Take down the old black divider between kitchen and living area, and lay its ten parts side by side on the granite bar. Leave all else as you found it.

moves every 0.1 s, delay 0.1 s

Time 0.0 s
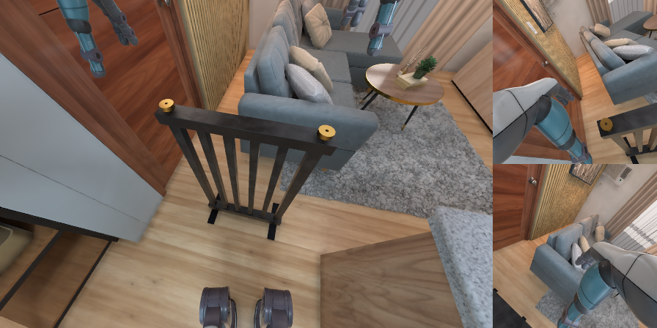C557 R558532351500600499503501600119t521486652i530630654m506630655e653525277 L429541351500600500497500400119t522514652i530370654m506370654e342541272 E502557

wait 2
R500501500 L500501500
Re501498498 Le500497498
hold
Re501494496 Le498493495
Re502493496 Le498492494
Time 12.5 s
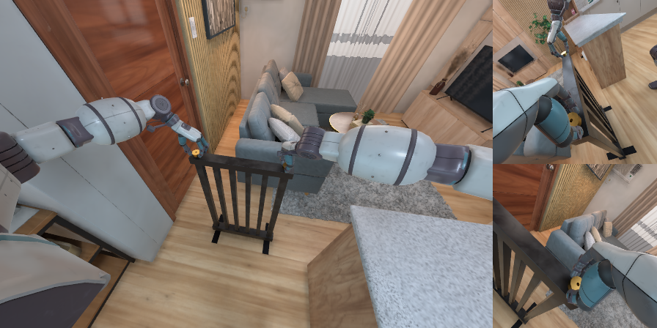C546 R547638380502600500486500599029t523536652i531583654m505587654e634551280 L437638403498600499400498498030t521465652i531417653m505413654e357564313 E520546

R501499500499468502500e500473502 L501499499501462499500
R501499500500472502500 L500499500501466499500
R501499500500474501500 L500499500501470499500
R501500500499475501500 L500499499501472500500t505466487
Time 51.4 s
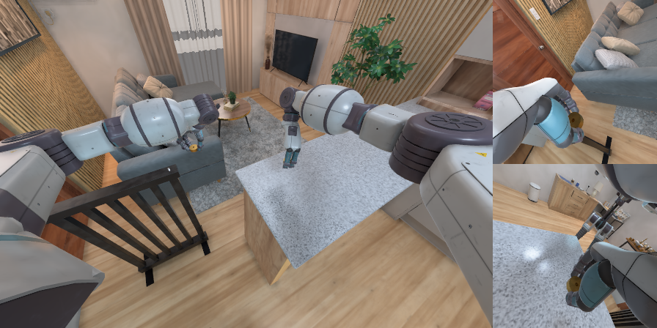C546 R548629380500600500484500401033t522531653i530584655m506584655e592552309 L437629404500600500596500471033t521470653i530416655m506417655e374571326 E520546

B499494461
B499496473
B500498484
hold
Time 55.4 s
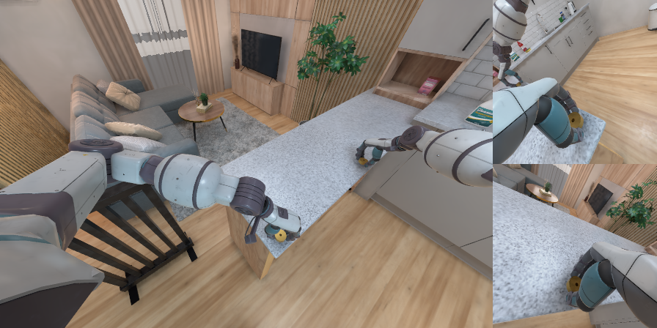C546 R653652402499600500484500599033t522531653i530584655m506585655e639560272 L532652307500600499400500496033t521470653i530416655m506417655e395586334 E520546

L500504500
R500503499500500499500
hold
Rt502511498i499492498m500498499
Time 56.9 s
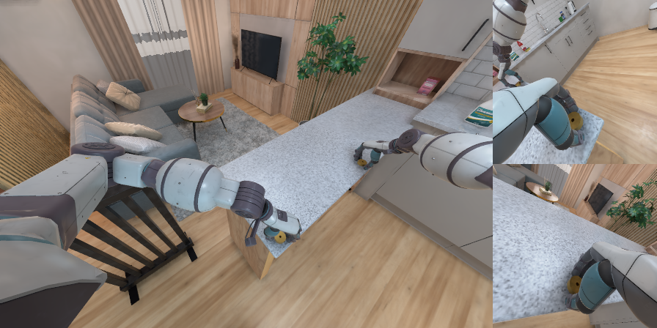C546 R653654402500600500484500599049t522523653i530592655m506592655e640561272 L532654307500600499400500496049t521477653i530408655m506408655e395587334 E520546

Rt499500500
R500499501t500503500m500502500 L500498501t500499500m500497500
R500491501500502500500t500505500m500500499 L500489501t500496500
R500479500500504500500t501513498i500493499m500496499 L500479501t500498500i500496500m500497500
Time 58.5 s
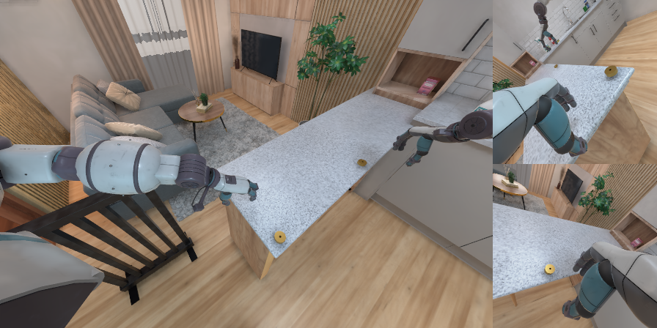C546 R671615374500600501516499599075t521510653i530605655m506606655e659527236 L488643342507598520404512474078t521491653i530393655m506393655e349558303 E520546

R528479458499508501500e512499455 L436498512516497498500
R529478459499508500500e509496458 L437496510517501499500
R525482464499507500500e506495463 L440497507516505501500
R520487469499506500500 L444497504515507502500
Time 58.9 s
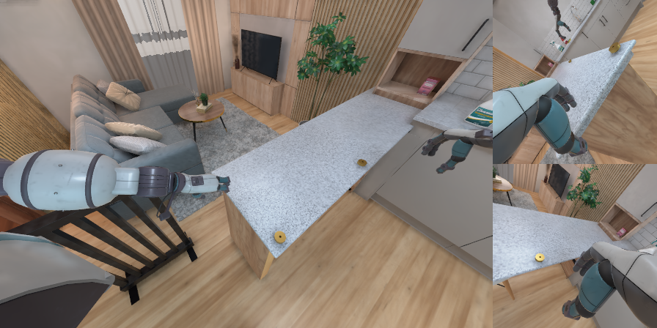C546 R681608359500600501526499596075t521510653i530605655m506606655e663526222 L464641348509591540405520475078t521491653i530393655m506393655e338547287 E520546

R516488477500504500500 L448496503513509503500
R511494483499503500500 L450497502511511504500
R508495489499502500500 L451495501510511505500
R504496494 L446494499510513506500e492486456
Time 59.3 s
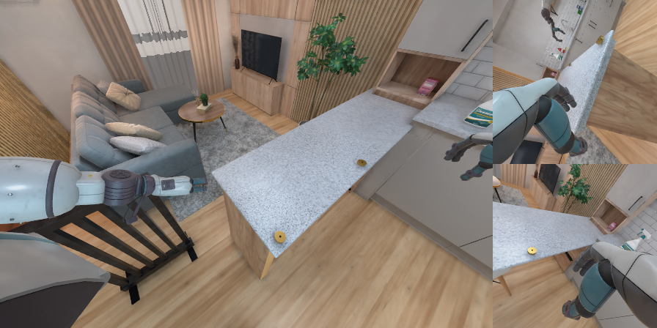C546 R688604348500600501533500594075t521510653i530605655m506606655e664527210 L440639350513582556402520494078t521491653i530393655m506393655e330535263 E520546

R502498497500501500500e500498497 L439493497509517507500e495481459
L435490497507519509500
R500498501 L434488497504520510500
L435489496500520512500
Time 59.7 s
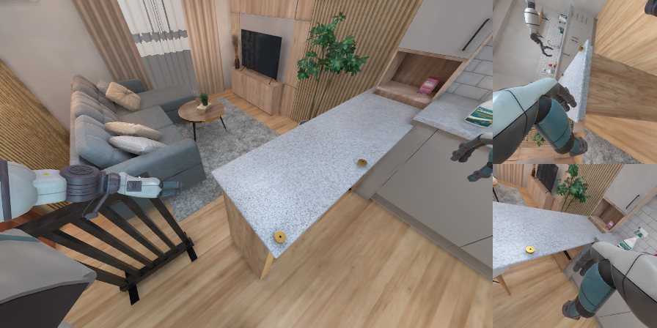C546 R689601346500600501534499594075t521510653i530605655m506606655e665525209 L415634348519576562402508520078t521491653i530393655m506393655e328525248 E520546

L435489495496520513500e503475494
L436488494492519513500e504478501
L435487493489518514500e504482507
L436489493486518515500e504487514
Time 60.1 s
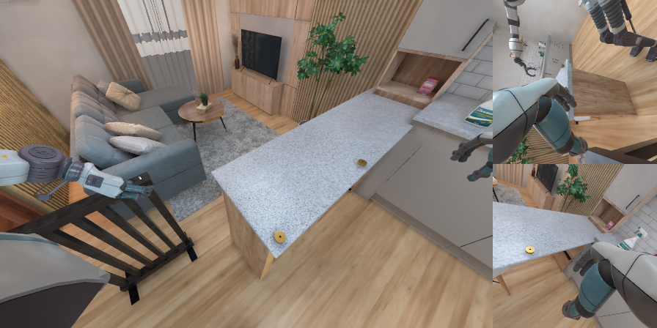C546 R689602346500600500534500594075t521510653i530605655m506606655e664526209 L387630345522583551412494547078t521491653i530393655m506393655e330516246 E520546

L437488493484517515500
L438492492481516515500
L439493491479515515500
L443499491479513513500
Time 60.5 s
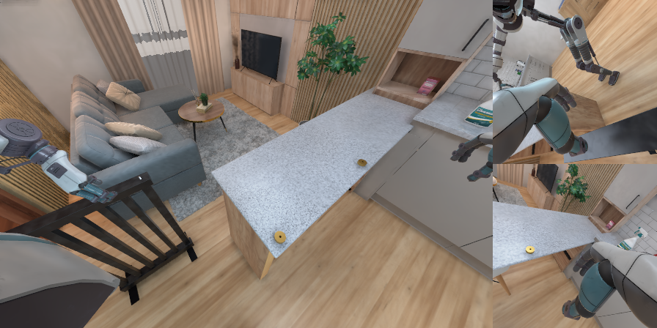C546 R689602346500600500534500594075t521510653i530605655m506606655e664526209 L363626340515594530426491566078t521491653i530393655m506393655e331513251 E520546

L448506491481512512500e502517530
L462514493486509509500
L479519496492505506500
L493515499496502503500
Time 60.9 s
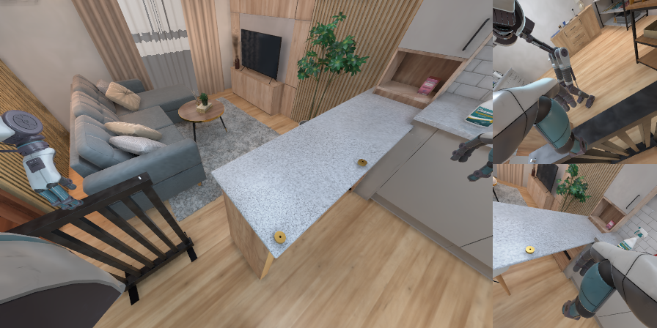C546 R689602346500600500534500594075t521510653i530605655m506606655e665525209 L340628334502600502439500579078t521491653i530393655m506393655e332519263 E520546

hold
L501502501
hold
hold
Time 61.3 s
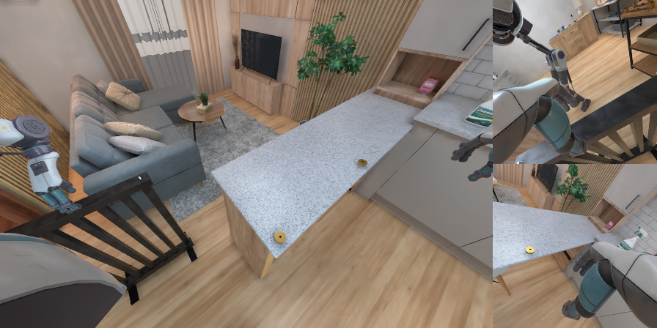C546 R689602346500600500534500594075t521510653i530605655m506606655e664526209 L339631334500600500440500580078t521491653i530393655m506393655e332520265 E520546

L501500501
hold
L501500501
L501500501
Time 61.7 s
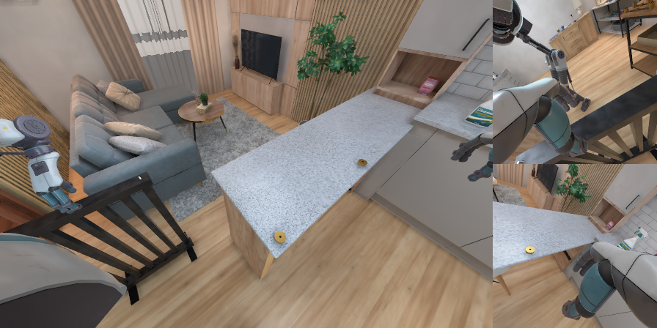C546 R689602346500600500534500594075t521510653i530605655m506606655e664526209 L339631334500600500440500580078t521491653i530393655m506393655e332520265 E520546

hold
hold
L498510500t500498500m500501500
L496520500
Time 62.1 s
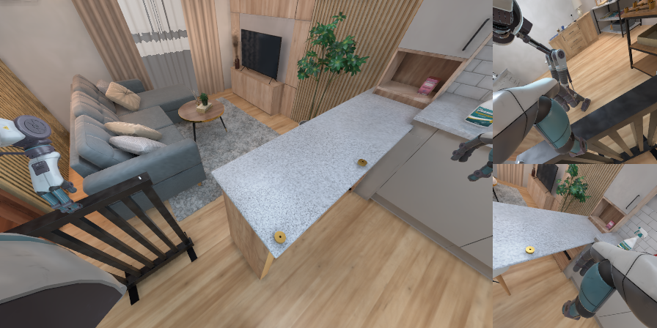C546 R689602346500600500534500594075t521510653i530605655m506606655e664526209 L339632334500600500440500580078t521491653i530393655m506393655e332521266 E520546

L496527501500501500500t501491500i500505500m500503500
L495528501t500499500i500501500m500501500
L495525500t500497500i500502500m500502500
L497519500i500501500m500502500
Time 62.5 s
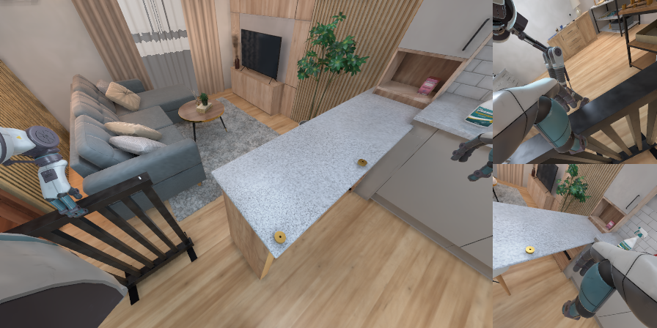C546 R689602346500600500534500594075t521510653i530605655m506606655e664526209 L337642334500600500441501581071t522486653i530396655m506395655e332525269 E520546

L499510500t500496500i500505500m500505500
L499504500t500493500i500508500m500508500
Lt500490500i500510500m500510500
Lt500490500i500511500m500511500
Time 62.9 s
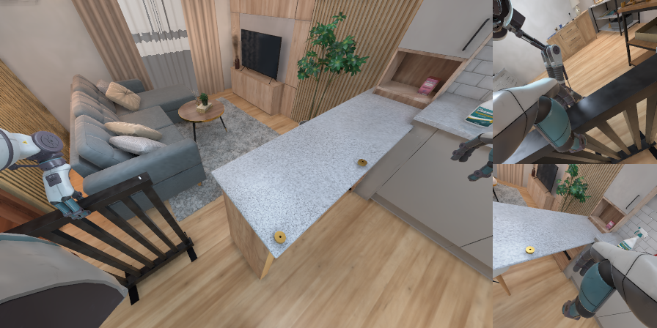C546 R689602346500600500534500594075t521510653i530605655m506606655e664526209 L336646335500600500441500581058t522480653i530402655m506402655e333527271 E520546

Lt500490500i500500499m500500499
Lt500496499i500503499m500501499
Lt501480496i500513498m500506498
Lt503469491i499525495m501515496
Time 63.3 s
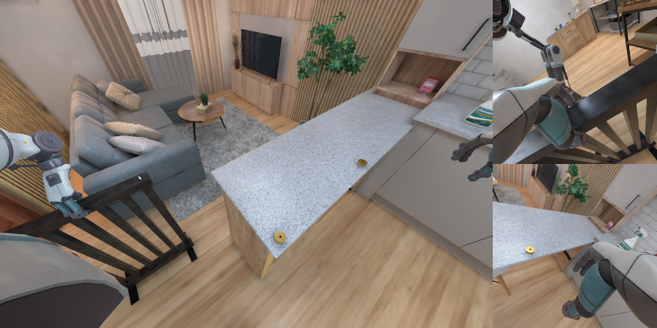C546 R689602346500600500534500594075t521510653i530605655m506606655e664526209 L336646335500600500441500581053t521476653i530403654m506403654e333527271 E520546

Lt503464489i499527494m501515496
Lt503462489i499528493m500516496
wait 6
L500499499
hold
hold
hold
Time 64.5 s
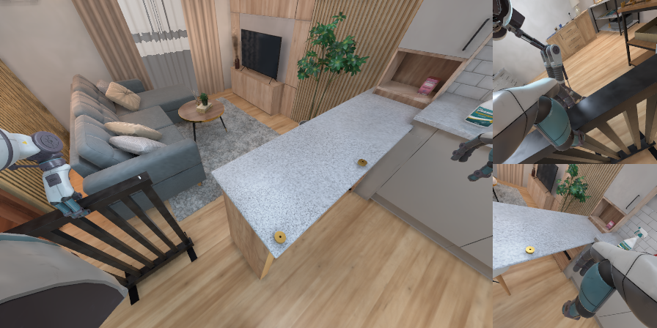C546 R689602346500600500534500594075t521510653i530605655m506606655e664526209 L336646334500600500441500581050t521476653i529407654m505406654e333527271 E520546

L500489500
L500477500
L500467500
L501463499e498487486
L508465499
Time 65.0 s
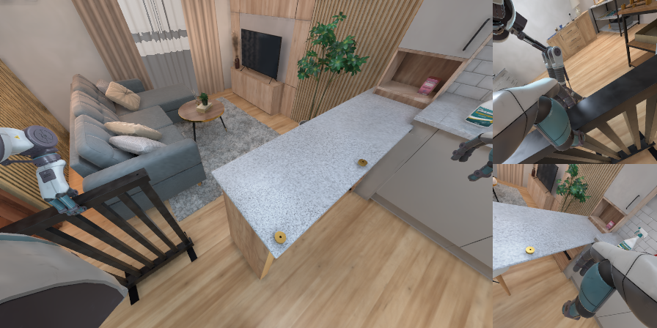C546 R689602346500600500534500594075t521510653i530605655m506606655e665525209 L337639334500600500441500581050t521476653i529407654m505406654e333523268 E520546

L518470500
L537482500
L554491501
L565499501
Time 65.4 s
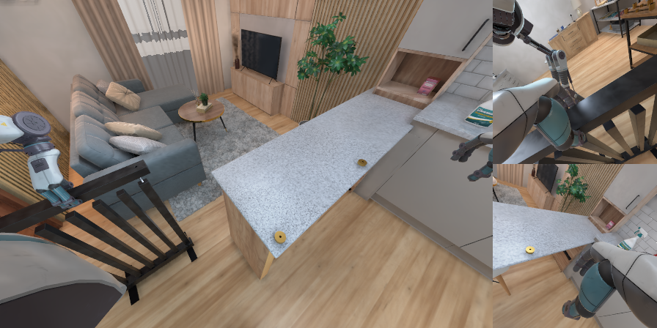C546 R689602346500600500534500594075t521510653i530605655m506606655e665526209 L344627334500600500441500580050t521476653i529407654m505406654e332518264 E520546

L567501501e500511508
L568503502
L568503502
L568504502
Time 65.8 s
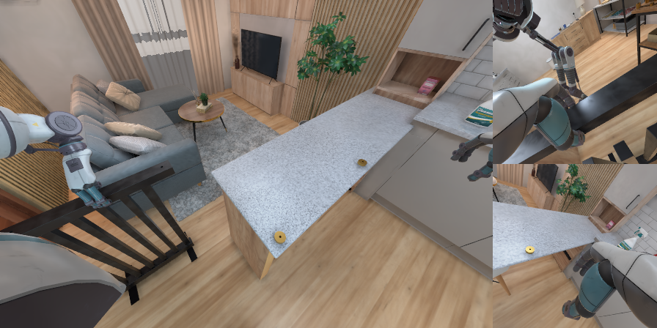C546 R689602346500600500534500594075t521510653i530605655m506606655e664526209 L375628335499600500441499581050t521476653i529407654m505406654e332523269 E520546

L567504503
L568503504
L568503504
L567503504
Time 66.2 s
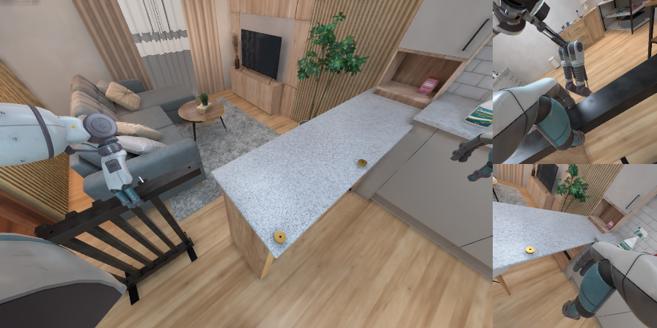C546 R689602346500600500534500594075t521510653i530605655m506606655e664526209 L399630336499600500441499581050t521476653i529407654m505406654e334531276 E520546

L567502504
L567501505500499499500
L567501505e521540536
L567502505e525539538
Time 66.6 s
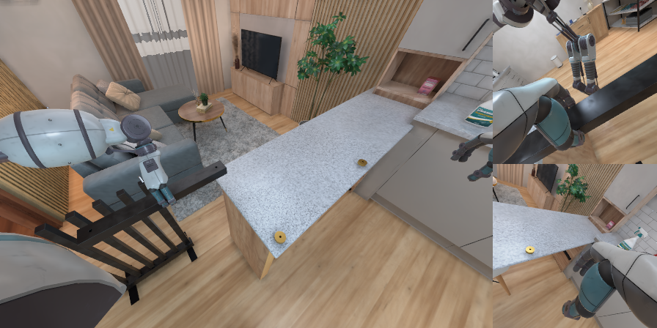C546 R689602346500600500534500594075t521510653i530605655m506606655e665525209 L431632338499600500440500580050t521476653i529407654m505406654e342552293 E520546

L567501505
L567501504
L567499505
L567499506
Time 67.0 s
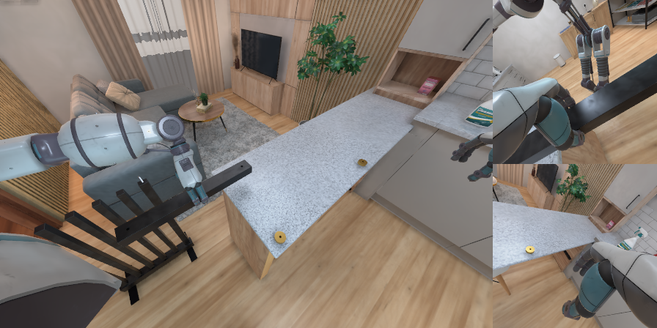C546 R689602346500600500534500594075t521510653i530605655m506606655e664525209 L459633340500600500440500580050t521476653i529407654m505406654e356568309 E520546

L566499506
L567499506e549527536
L567499506t502461488m501514497e551523535
L567498507e554521533
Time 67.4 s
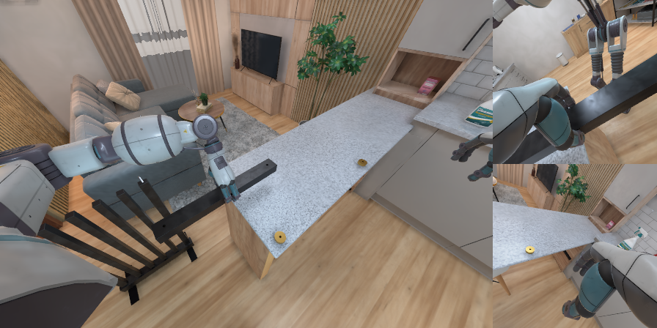C546 R689602346500600500534500594075t521510653i530605655m506606655e664526209 L483634342500600499440500580050t521476653i529407654m505406654e371578321 E520546

L566499506500499500500e556520530
L567497507e558516527
L567498507e559513525
L567498506e560511522
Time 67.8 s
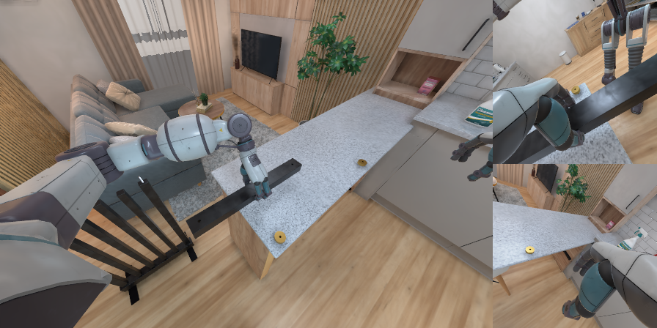C546 R689602346500600500534500594075t521510653i530605655m506606655e664526209 L511634345499600499439500579050t521476653i529407654m505406655e395587334 E520546

L566498506e560508519
L566498507e561505517
L566498508e562503514
L567499507e563501511
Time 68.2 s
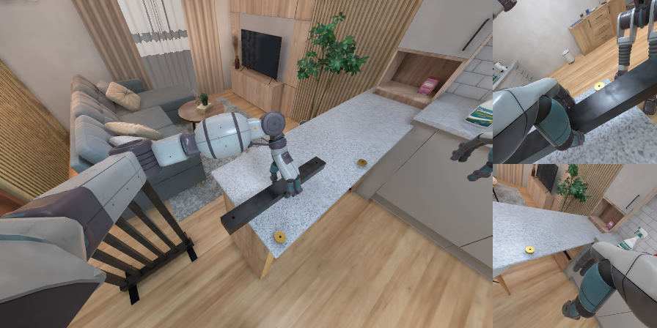C546 R689602346500600500534500594075t521510653i530605655m506606655e664526209 L542634348499600499439500579050t520476653i529407654m505406655e428590344 E520546

L567499507e564498507
L567500507
R500500499 L566501508501499499500
L564504507
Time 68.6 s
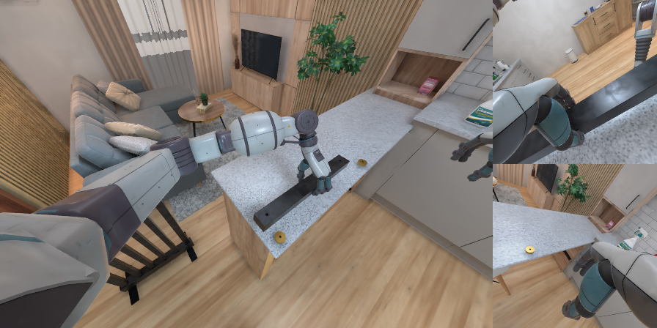C546 R689602346500600500534500594075t521510653i530605655m506606655e664525209 L567634351499600499439500579050t520476653i529407654m505406655e449590345 E520546

L558508506
L542514505
L525520504
L509525502
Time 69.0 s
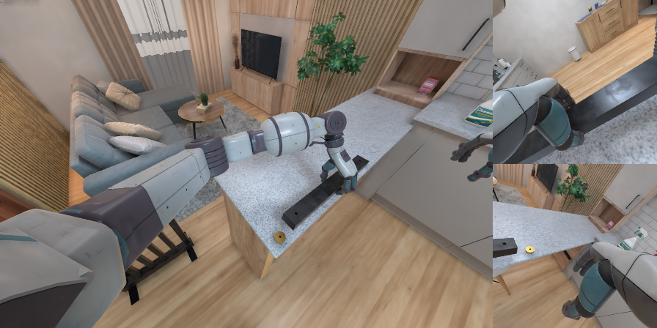C546 R689602346500600500534500594075t521510653i530605655m506606655e664526209 L591639353499600499439500579050t520476653i529407654m505406655e475589342 E520546

L501525501
L498523502
L499519501501500499500
L499512500
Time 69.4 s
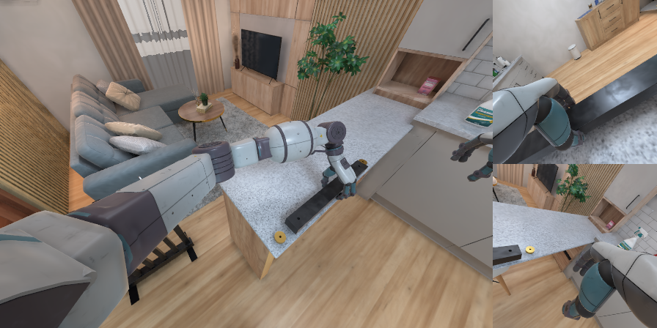C546 R689602346500600500534500594075t521510653i530605655m506606655e665526209 L593649353500600499439500579050t520476653i529407654m505406655e477593340 E520546

hold
hold
hold
hold
hold
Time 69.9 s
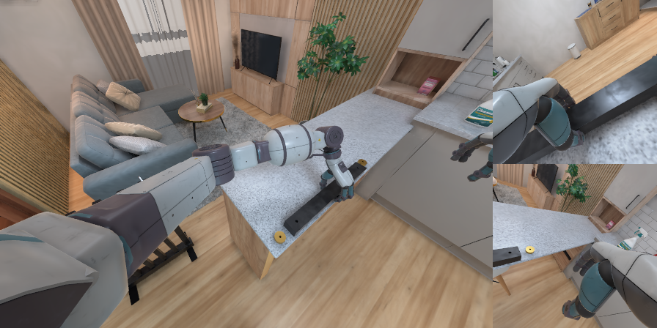C546 R689602346500600500534500594075t521510653i530605655m506606655e664526209 L593652354500600500439500579050t520476653i529407654m505406655e476593340 E520546

L500500500t502480496i500513498m500508498
Lt500501500i500501500m500501500
Li500499500m500499500
hold
Lt500499500i500499500m500499500
Lt500500499i500499500m500499500
Lt500504500i500495500m500495500
Lt501508500i500492500m500493500
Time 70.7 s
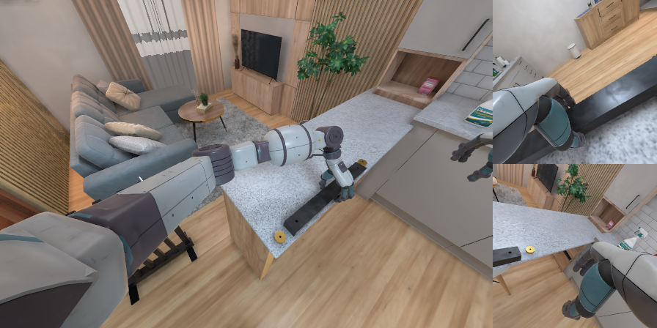C546 R689602346500600500534500594075t521510653i530605655m506606655e664526209 L593652354500600500439500579055t520479653i529404655m505404655e476593340 E520546

Lt501506500i500494500m501495499
Lt501502500i500498500m501499500
L500494500i500502500m500502500
L500483500t500498500i500503500m500503500
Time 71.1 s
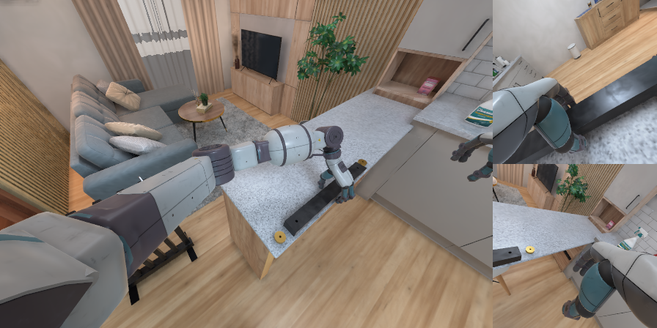C546 R689602346500600500534500594075t521510653i530605655m506606655e664526209 L593652354500600500439500579067t521485653i529398655m506398654e476593340 E520546

L497474499t500496500
L492470498t500495500i501505500m500505500
L477474494502501502500t500497500i500502500m500501500
L459480489504503505500t501485498i500510499m500505499
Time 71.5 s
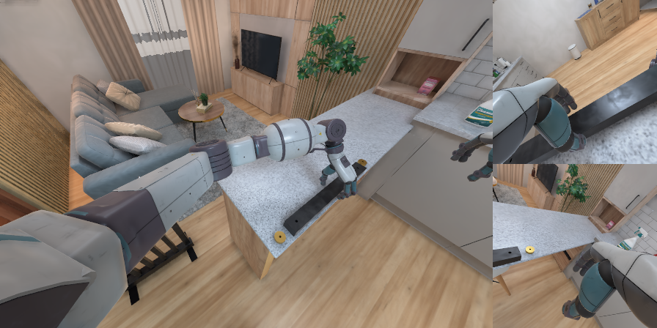C546 R689602346500600500534500594075t521510653i530605655m506606655e664526209 L591641353500600501439499579058t521481653i530402655m506403655e471589343 E520546

L443488486506504507500t500499500i500502500m500502500
L436492485506505508500t501491499i500507499m500505499
L434496485507505509500t500506501i500497500m500500501
L435499485507505510500i500498500m500499500
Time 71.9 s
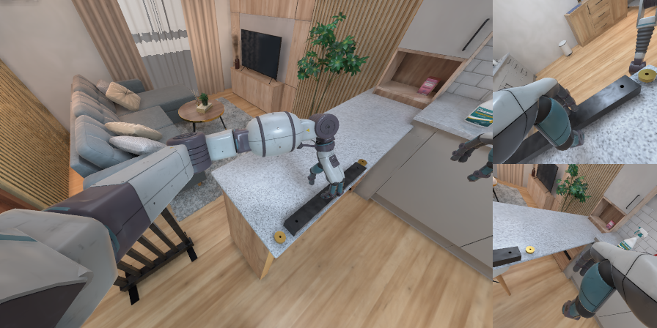C546 R689602346500600500534500594075t521510653i530605655m506606655e665526209 L567636348491599511444486582046t522474652i530408654m506406654e450585347 E520546

L435501486507506511500
L434502487507507512500
L434504488508508512500
L434506488508508513500
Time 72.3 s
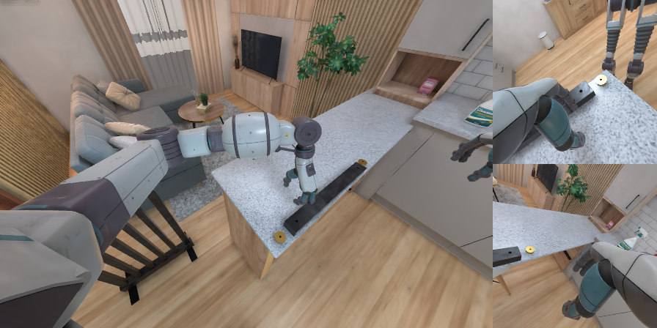C546 R689602346500600500534500594075t521510653i530605655m506606655e664526209 L540636343479595524454469583053t522479653i530405654m506405654e430581348 E520546

L434508489507509513500
L434510490506510513500
L434513491506512514500
L434515492506514514500
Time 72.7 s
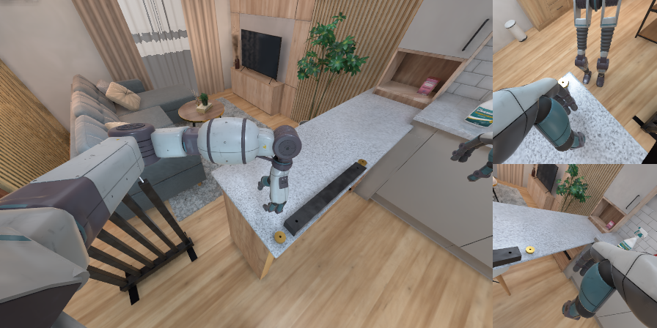C546 R689602346500600500534500594075t521510653i530605655m506606655e664526209 L512639339468587538472453584054t522479653i530405654m506405654e414578346 E520546

L435517493505515514500
L435520494504517514500e467493489
L435523496504518514500e468494488
L436525497504519515500e468496487
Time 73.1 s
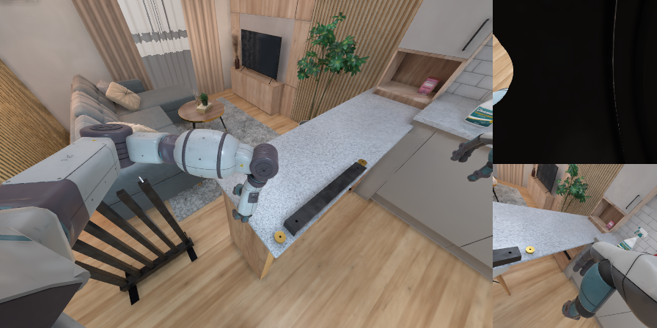C546 R689602346500600500534500594075t521510653i530605655m506606655e664526209 L485646337463577553502444583054t522479653i530405654m506404654e399575341 E520546

L437529497503519515500e470500485
L439531499502519515500e471500484
L440535501501518515500e474502484
L442538502501516516500e479504486
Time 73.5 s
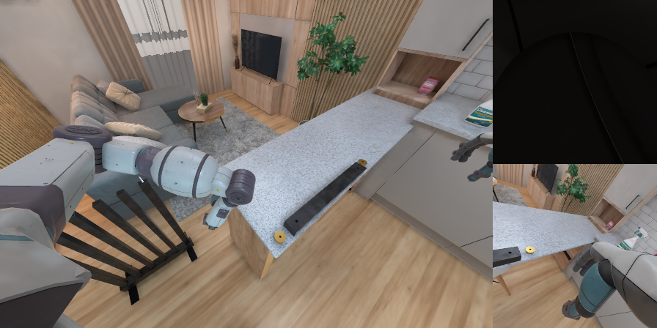C546 R689602346500600500534500594075t521510653i530605655m506606655e664526209 L459657338465567566535444575054t522479653i530405654m506404654e387575334 E520546

L445542503501514516500e485507488
L448545504501512516500e491511490
L450547506500509517500e499515493
L452550507500506518500e506520496
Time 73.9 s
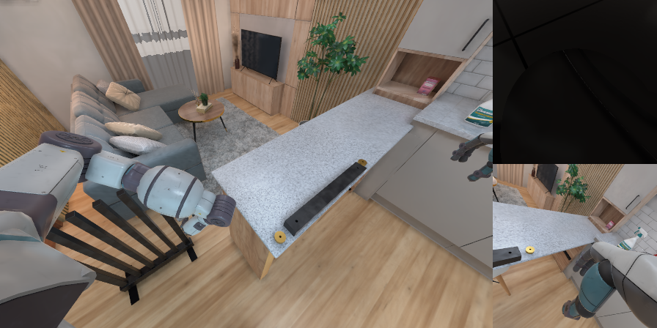C546 R689602346500600500534500594075t521510653i530605655m506606655e664526209 L437674340465558573560454565054t522479653i530405654m506404654e382579330 E520546

L456552508499503518500e514524498
L459555508498500518500e521530499
L461556510498498518500e526534499
L463558511497497518500
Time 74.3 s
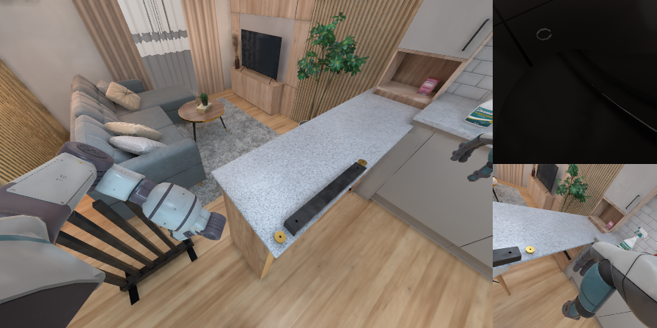C546 R689602346500600501534499594075t521510653i530605655m506606655e665526209 L420693343455549574571469564054t522479653i530405654m506404654e387587330 E520546

L465558512497497517500
L467558512496497516500
L468558513496497513500
L470554514497497510500
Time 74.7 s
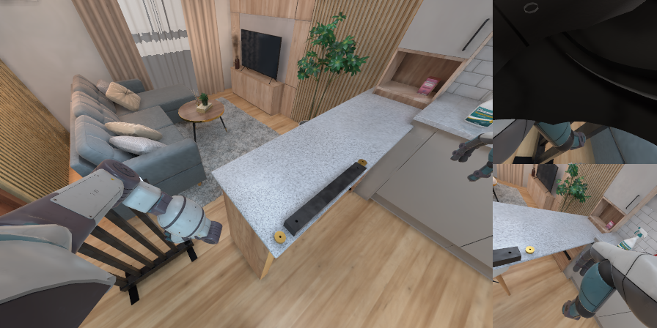C546 R689602346500600500534500594075t521510653i530605655m506606655e664526209 L404716348440539570573490568054t522479653i530405654m506404654e400603327 E520546

L475544514498498506500
L481532513
L488518510499500500500
L494508505
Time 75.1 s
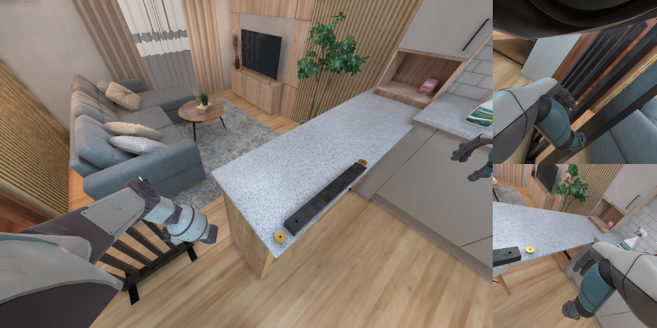C546 R689602346500600500534500594075t521510653i530605655m506606655e664526209 L394733354434533567571500570054t522479653i530405654m506404654e412618321 E520546

hold
hold
hold
R500505500499500500500e502517500 L500504498499500500500
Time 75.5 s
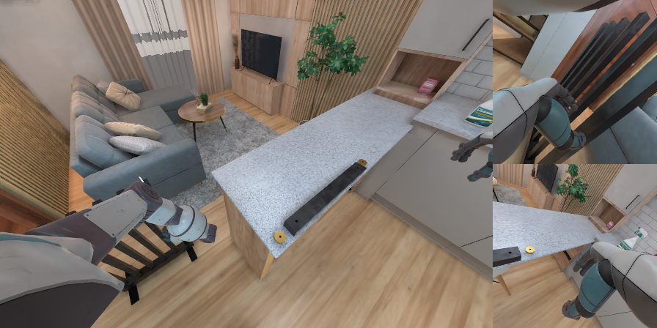C546 R689602346500600500534500594075t521510653i530605655m506606655e664526209 L392735355434534567571500570054t522479653i530405654m506404654e413619320 E520546

R500510501e505543496 L499512495e496513498
R502518501500500500500e506565494 L498522494e493524496
R503523500e504571494 L499525498e492528496
R502528497500500500500e502570495 L500525501e493529497
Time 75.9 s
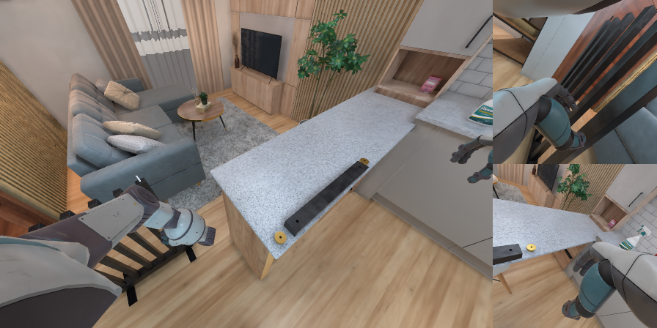C546 R688604343499600499534501594075t521510653i530605655m506606655e665540205 L390737350434535566571501570054t522479653i530405654m506404654e410621316 E520546

R501521498500500499500e501564497 L501520504e492525499
R501510499e499558499 L502514505e488520501
R501500500501500499500e498547501 L502506505e487513501
Re498527502 L501500504501501500500
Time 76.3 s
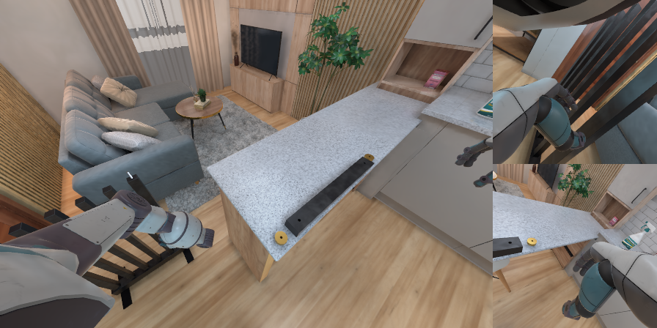C546 R687600339500600500534500594075t522510653i530605655m506606655e664554201 L390733348434535566571501570054t522479653i530405654m506404654e404619312 E520546

hold
hold
hold
L495507505505502504500e514509499
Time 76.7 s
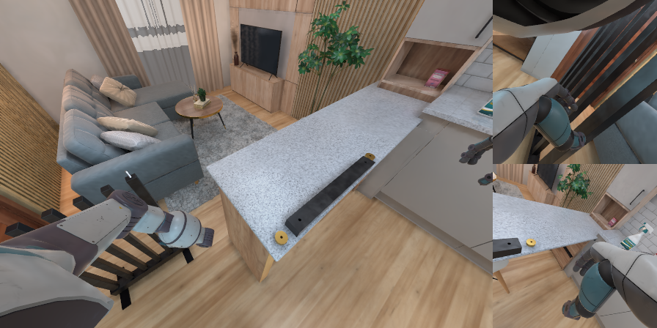C546 R687599339500600500534500594075t522510653i530605655m506606655e663556201 L390733348434534567572500570054t522479653i530405654m506404654e403619312 E520546

R500500500 L489512513510505509500e530519496
L486514518513507512500e538528488
L485511520514507512500e538532478
L486509517513507510500e536532473
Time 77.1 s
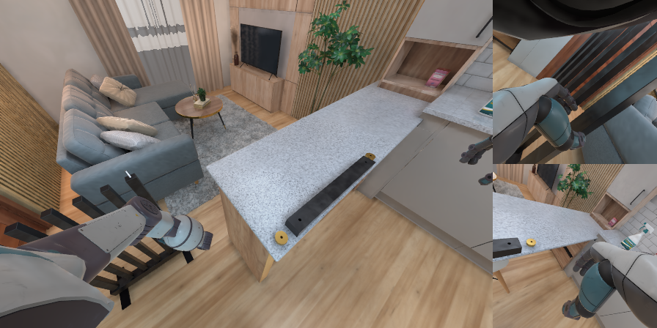C546 R687599339500600500534500594075t522510653i530605655m506606655e663556201 L384736355437512576577500564054t522479653i530405654m506404654e417629307 E520546

L488506513510506508500t500498500i500501500m500501500e533528473
L494503507506504505500t500494500i500504500m500505500e520518482
Lt500491500i500508500m500508500e507507493
L500500500500500500500t500489500i500510500m500511500
